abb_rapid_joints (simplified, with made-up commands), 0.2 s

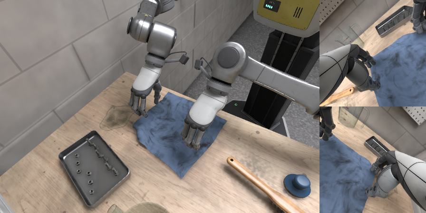R joints 71 34 -58 77 -128 65 -140, 737 -19 963, 3 1 -100, 96 29 3, 51, tips 13 17 134, 25 84 135, 6 85 135, -11 85 131. L joints 55 43 -58 111 30 -96 85, 683 159 964, 3 1 -100, -96 -29 -3, 51, tips 13 -17 134, 25 -84 136, 6 -84 135, -11 -85 131. Torso joints 739. Camera 908 390 1450, -30 -60 -74, -83 54 -10
T_ROB_R: MoveAbsJ [70.7,34.3,-57.6,77.2,-128.3,65.4,-140.1], v10, fine, tool0;
T_ROB_R: g_MoveTo 51.3;
T_ROB_R: Set_thumb [13.1,17.0,134.0];
T_ROB_R: Set_index [24.7,84.3,135.3];
T_ROB_R: Set_middle [6.4,84.7,135.4];
T_ROB_R: Set_ring [-11.2,85.3,131.4];
T_ROB_L: MoveAbsJ [55.1,42.5,-57.7,111.3,30.5,-95.6,85.0], v10, fine, tool0;
T_ROB_L: g_MoveTo 50.9;
T_ROB_L: Set_thumb [13.1,-17.1,134.0];
T_ROB_L: Set_index [24.7,-84.3,135.8];
T_ROB_L: Set_middle [6.3,-84.2,135.3];
T_ROB_L: Set_ring [-11.2,-85.0,131.3];
Set_torso [738.6];

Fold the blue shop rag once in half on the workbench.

T_ROB_R: MoveAbsJ [70.3,34.3,-57.8,77.4,-128.6,64.8,-139.9], v20, fine, tool0;
T_ROB_R: g_MoveTo 51.8;
T_ROB_R: Set_thumb [12.8,16.6,134.0];
T_ROB_R: Set_index [24.7,85.0,135.3];
T_ROB_R: Set_middle [6.4,85.2,135.4];
T_ROB_R: Set_ring [-11.3,84.7,131.3];
T_ROB_L: MoveAbsJ [54.8,42.3,-57.9,110.9,30.1,-95.6,85.4], v30, fine, tool0;
T_ROB_L: g_MoveTo 50.8;
T_ROB_L: Set_thumb [12.8,-17.1,134.0];
T_ROB_L: Set_index [24.7,-84.2,135.8];
T_ROB_L: Set_middle [6.4,-84.1,135.4];
T_ROB_L: Set_ring [-11.2,-84.8,131.3];
